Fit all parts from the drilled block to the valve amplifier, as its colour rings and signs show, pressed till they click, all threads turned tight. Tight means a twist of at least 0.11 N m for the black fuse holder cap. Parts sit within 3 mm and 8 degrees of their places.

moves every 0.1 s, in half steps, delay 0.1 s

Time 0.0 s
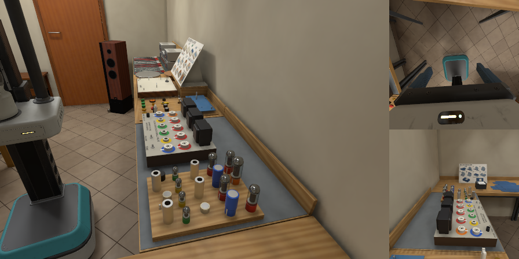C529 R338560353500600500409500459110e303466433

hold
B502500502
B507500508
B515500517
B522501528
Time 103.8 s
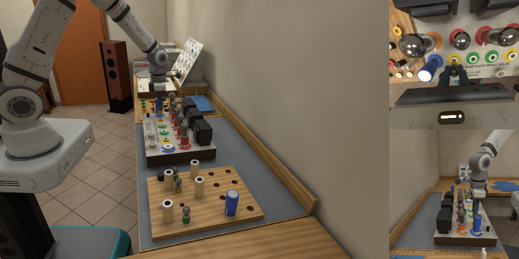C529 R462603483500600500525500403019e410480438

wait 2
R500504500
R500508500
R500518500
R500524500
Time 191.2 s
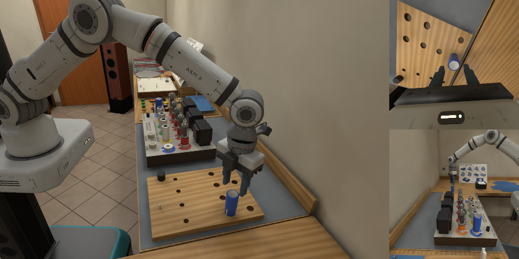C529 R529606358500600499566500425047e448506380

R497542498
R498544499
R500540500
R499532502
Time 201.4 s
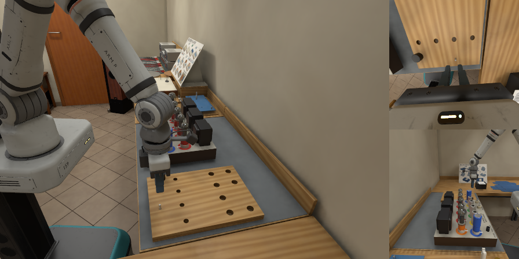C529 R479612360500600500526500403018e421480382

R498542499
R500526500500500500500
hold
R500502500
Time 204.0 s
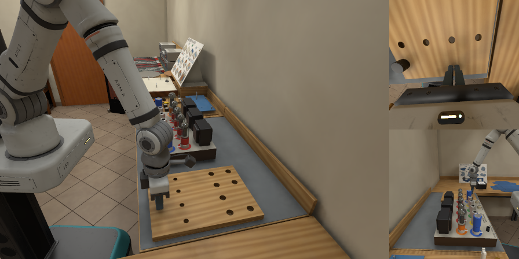C529 R478626360500600500525500403005e431489377

R500500500
hold
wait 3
R500478500
R499454502
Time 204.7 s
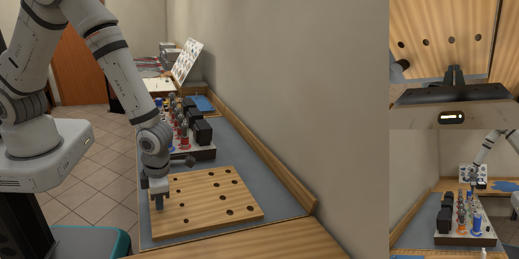C529 R478626359500600500525500403005e431489377

R495434518
R490428539
R484438566
R478452586
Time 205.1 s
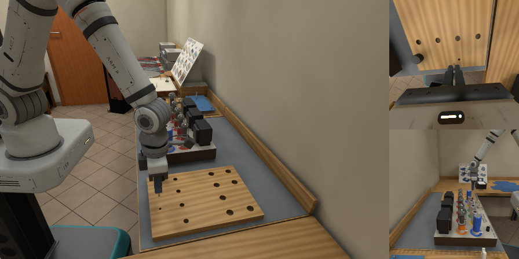C529 R477612365500600500525500403005e423481382

R475466597
R475476601
R475482604
R475486604
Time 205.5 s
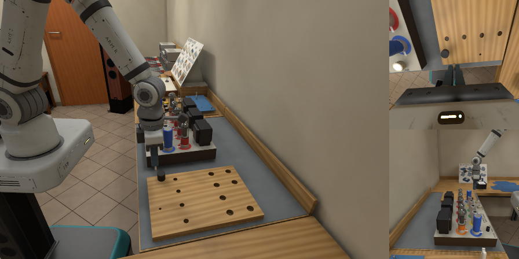C529 R471606386500600500525500403005e414475393

R475490604
R475492604
R476494607
R476496607
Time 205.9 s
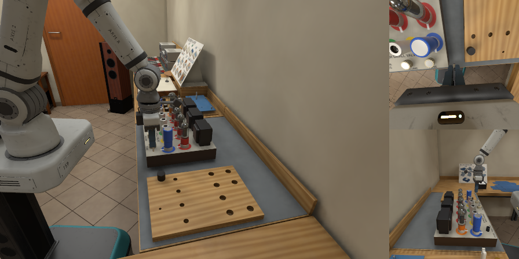C529 R466603408500600500525500403005e408472403

R474498606
R475498604
R477498605
R477500605
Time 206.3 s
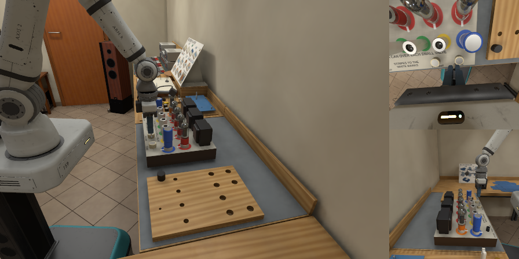C529 R460603431500600500525500403005e405471412

R476500607
R476500607
R476502607
R477502608
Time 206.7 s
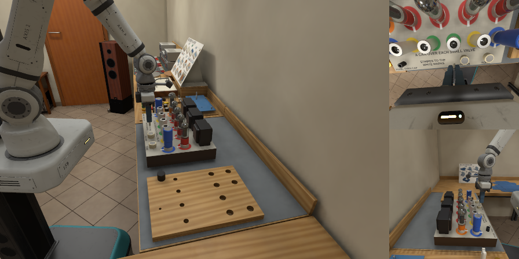C529 R455603453500600500525500403005e404472421

R477502608
R477502605
R476502602
R478504596
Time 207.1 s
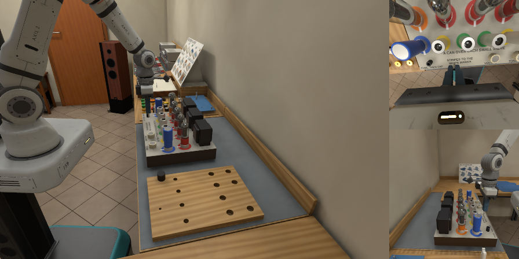C529 R449603476500600500525500403005e403475431

R482506580
R487508561
R492510536
R497512515
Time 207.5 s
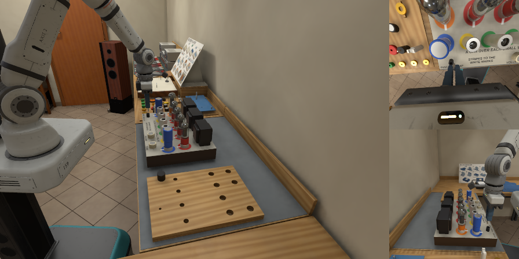C529 R446604491500600500525500403005e403478441

hold
hold
hold
R500500500
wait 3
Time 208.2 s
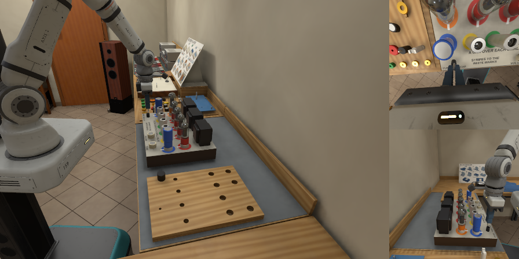C529 R445606492500600500525500403005e404479442

R497502501
R494506501
R494510501
R498510499
R500510500
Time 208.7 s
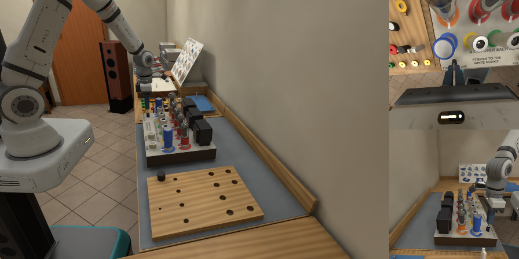C529 R445607492500600500525500403005e404480443

R500510500
R500510500
R500510500
R500510500
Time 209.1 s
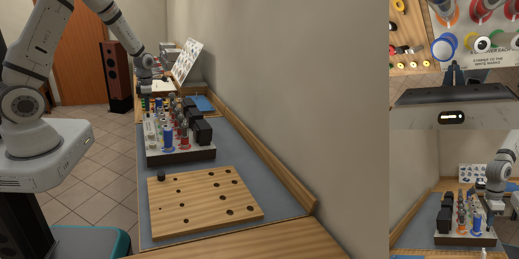C529 R445609492500600500525500403005e405481444

R498510499
R498510499
R500510500
hold
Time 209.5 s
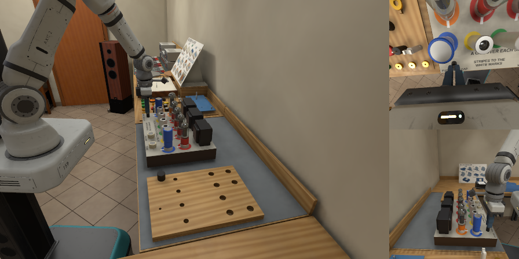C529 R444612492500600500525500403005e406482445

hold
hold
R500500500500500500512
hold
hold
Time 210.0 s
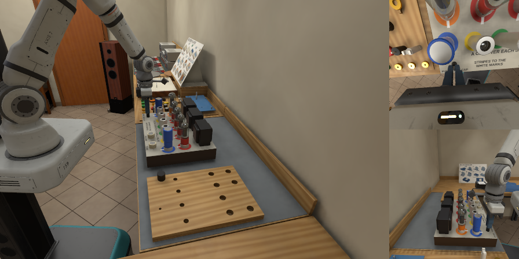C529 R445612492500600500525500403005e406482445

hold
hold
hold
hold
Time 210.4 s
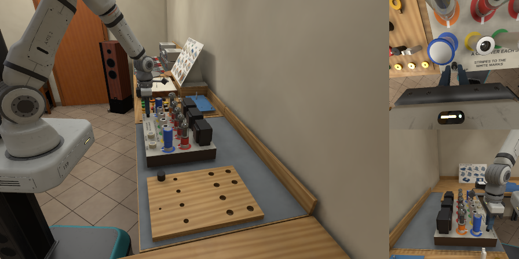C529 R445612492500600500525500403017e406482445

hold
hold
hold
hold
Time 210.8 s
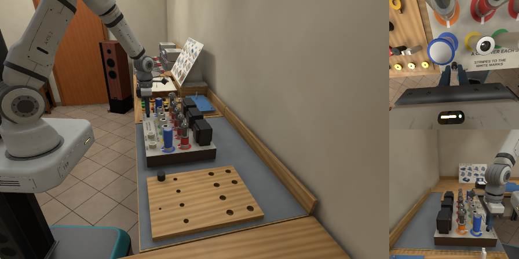C529 R445612492500600500525500403017e406482445

R501476496
R501454491
R507438471
R515434450
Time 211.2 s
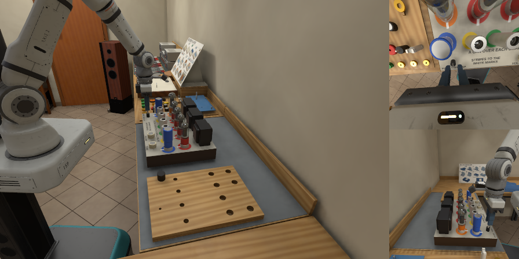C529 R445606491500600500525500403017e404480443

R522442425500494500500
R526454409498486499500
R530468399498482499500
R531478398499482502522
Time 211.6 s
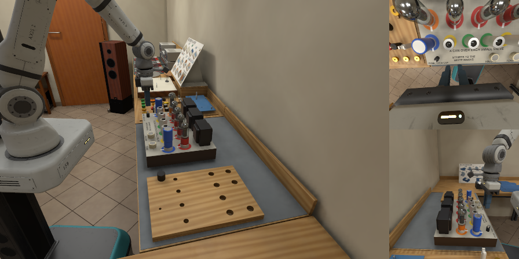C529 R450595474500600500531500405017e399473430

R530486395499480502500
R532488396498480499500
R532492396498480499500
R530496395498480499500
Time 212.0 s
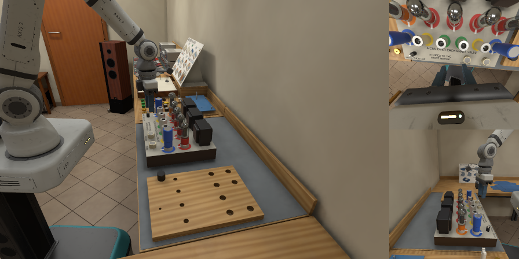C529 R457591452500600501544500410039e398469418

R530500395500480500500
R530500395500480500500
R533502394497480501500
R533508394497480501500
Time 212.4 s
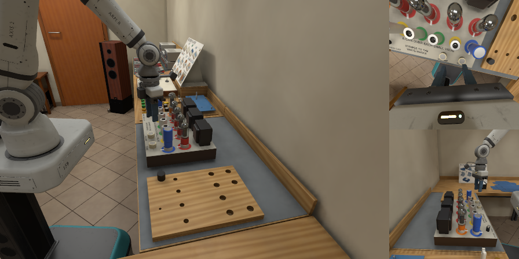C529 R463591430500600501557501418039e398468410

R532516396498480499500
R531524398498482499500
R530538402498486499500
R530552409498490499500
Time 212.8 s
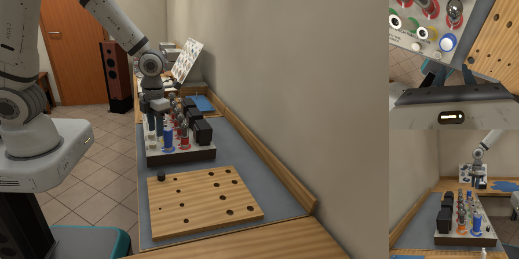C529 R470595408500600501568500426039e403470404

R525568425
R519576443
R512574465
R508564481
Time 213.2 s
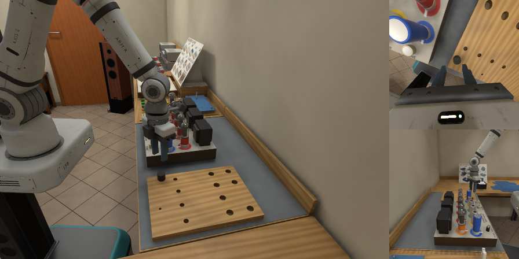C529 R475609393500600500570500428039e416475398

R503544492500500500500
R501526498
R500510500
hold
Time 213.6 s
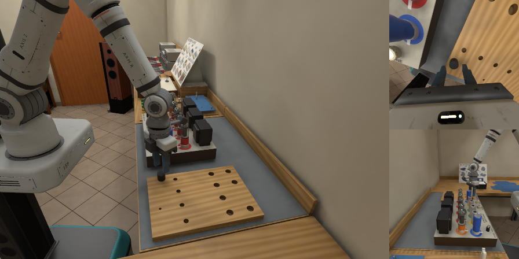C529 R475618392500600500570500428039e424480396

R500500500
hold
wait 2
R497518498
R497536498
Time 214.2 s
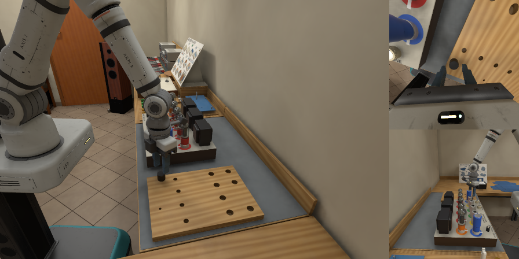C529 R475618392500600500570500428039e425480396

R497542498
R498534499
R500520500
hold
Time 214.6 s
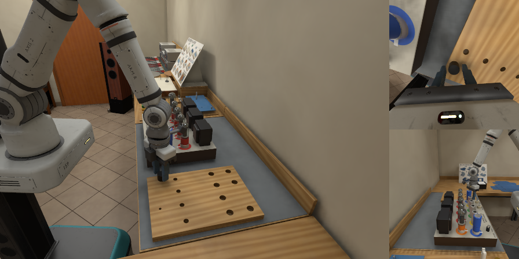C529 R475626391500600500570500428039e430484395

hold
R499498502500500500496
hold
hold
R500500500500500500496
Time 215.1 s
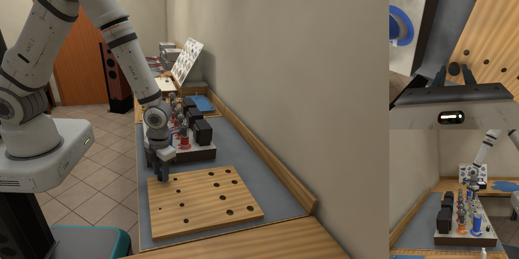C529 R475626392500600500570500428037e431485395

R500500500500500500496
R500500500500500500496
R498498499500500500496
R498498499500500500496
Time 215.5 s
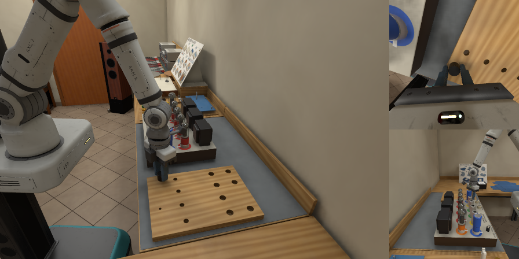C529 R475626392500600500570500428029e431485395

R500500500500500500496
hold
R500500500500500500496
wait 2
R500478500
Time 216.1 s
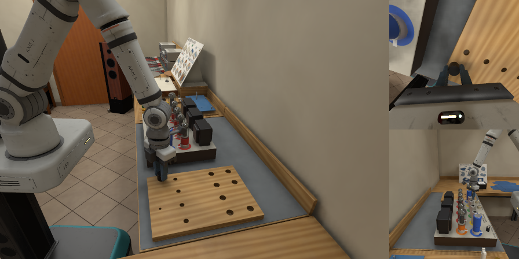C529 R475626391500600500570500428026e431485395

R499454502
R497428508
R494416515
R493408529
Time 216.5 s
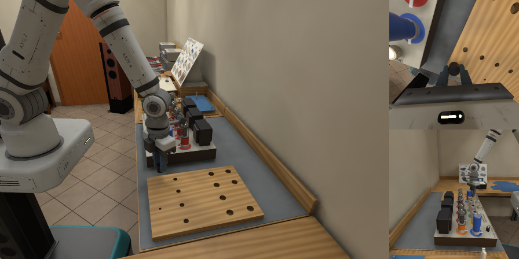C529 R475615393500600500570500428026e424480396

R487408544500498500500
R482418563500488500500
R477434576500478500500
R475456587500470500500
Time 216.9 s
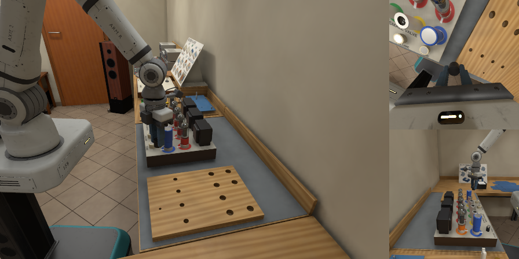C529 R471597403501600500574499433026e408471401

R473472593502466501500
R471486596502464501500
R471496596502462501500
R471500596502462501500
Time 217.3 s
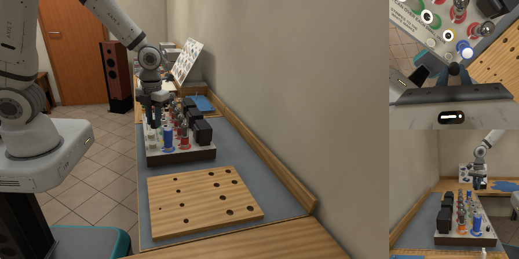C529 R465591423500600500588500453026e399468407

R472500597500464500500
R472500597500464500500
R472502597502464501500
R474502596502464501500
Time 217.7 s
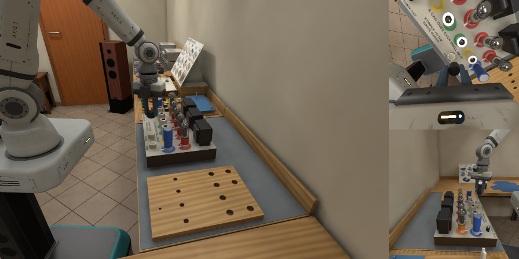C529 R459591444500600499598499478026e397468414

R474502596502464501500
R472504597502462501500
R472506597502464501500
R472510597502464501500
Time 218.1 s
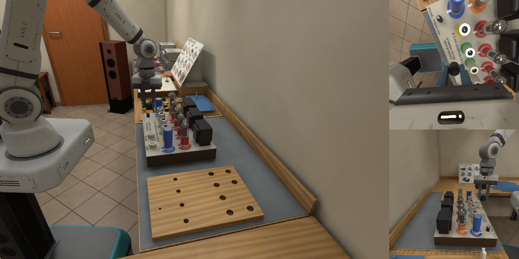C529 R453592464500600499600500505026e398470421

R472514597500466500500
R473522593500478500500
R476530585503490499500
R482538563
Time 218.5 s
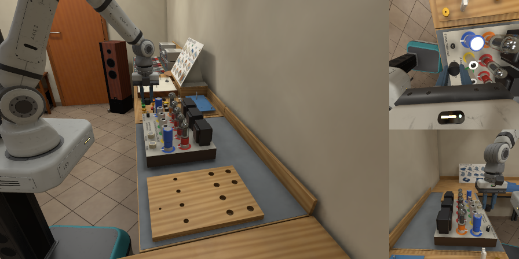C529 R447595485500600499597500525026e399474432

R489540541
R494534520
R498522506
R500510500
